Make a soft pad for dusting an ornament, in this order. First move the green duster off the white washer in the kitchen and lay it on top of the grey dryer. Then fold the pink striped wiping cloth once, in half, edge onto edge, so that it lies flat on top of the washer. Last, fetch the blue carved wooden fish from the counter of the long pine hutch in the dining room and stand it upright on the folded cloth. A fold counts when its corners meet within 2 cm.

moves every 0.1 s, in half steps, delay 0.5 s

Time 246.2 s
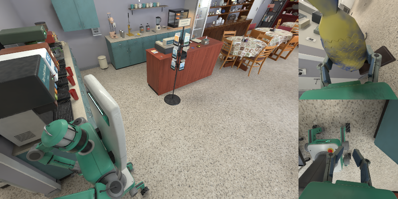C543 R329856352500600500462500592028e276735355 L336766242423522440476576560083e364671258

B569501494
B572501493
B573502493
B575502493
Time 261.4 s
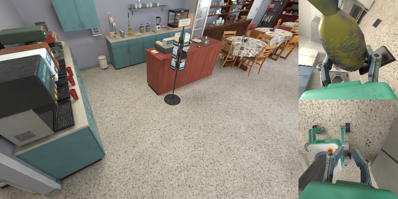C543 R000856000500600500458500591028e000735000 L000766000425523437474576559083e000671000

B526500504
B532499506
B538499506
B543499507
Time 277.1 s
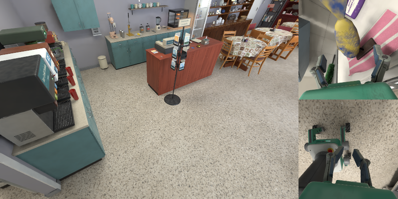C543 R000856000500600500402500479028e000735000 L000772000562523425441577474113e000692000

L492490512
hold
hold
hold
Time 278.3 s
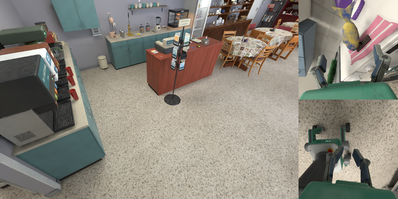C543 R000856000500600500402500479028e000735000 L000764000563523425441577474113e000684000

hold
hold
hold
hold
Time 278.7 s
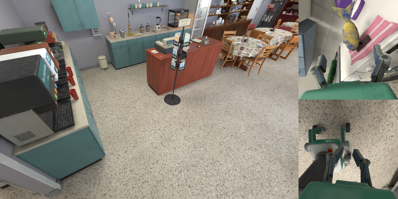C543 R000856000500600500402500479028e000735000 L000764000563523425441577474113e000684000

done
